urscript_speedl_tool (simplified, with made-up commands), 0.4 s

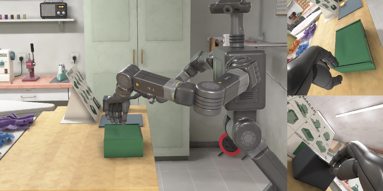R -109 501 2629, -80 49 35, -50 -86 7, 2, tips 15 37 125, 21 55 126, 4 53 126, -12 57 121, -28 57 109. L -91 423 1709, -2 100 4, 44 4 -90, 26, tips 15 -27 124, 21 -67 126, 4 -68 126, -12 -68 122, -27 -70 109. Base. Camera 581, 0 19 98, 100 1 0

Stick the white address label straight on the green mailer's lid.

right: speedl(in_tool([0.000, 0.000, 0.000, 0.00, 0.00, 0.00]), a=5)
right: rq_move(255)
right: set_thumb([0.004, 0.029, -0.013])
right: set_index([-0.002, -0.013, -0.008])
right: set_middle([0.000, -0.004, -0.006])
right: set_ring([0.000, -0.019, 0.000])
right: set_little([-0.001, -0.015, 0.000])
left: speedl(in_tool([0.000, 0.000, 0.000, 0.00, 0.00, 0.00]), a=5)
left: rq_move(187)
left: set_thumb([0.000, 0.000, 0.000])
left: set_index([0.000, 0.000, 0.000])
left: set_middle([0.000, 0.000, 0.000])
left: set_ring([0.000, 0.000, 0.000])
left: set_little([0.000, 0.000, 0.000])
set_base([0.000, 0.000, 0.000])
